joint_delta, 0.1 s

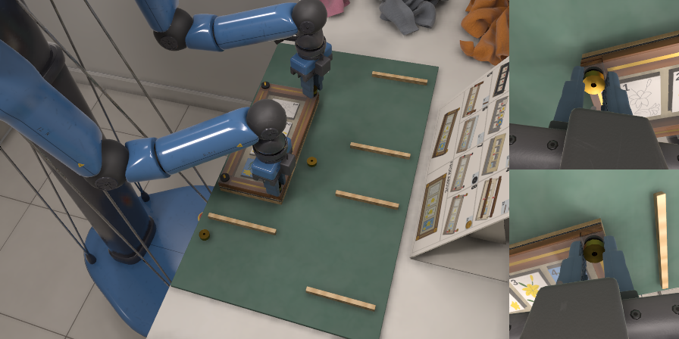R joints -28 10 94 0 -104 34, 446 -22 73, -1 0 -100, -11 -99 0, 22. L joints 9 3 103 0 -106 -34, 446 273 71, 0 0 -100, -43 -90 0, 23. Torso joints 741. Base. Camera 724 -620 1074, -27 51 -82, 94 33 -11

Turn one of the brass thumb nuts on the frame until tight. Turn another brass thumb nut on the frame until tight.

R501500500501501790488 L500500499501500210487 B500500500
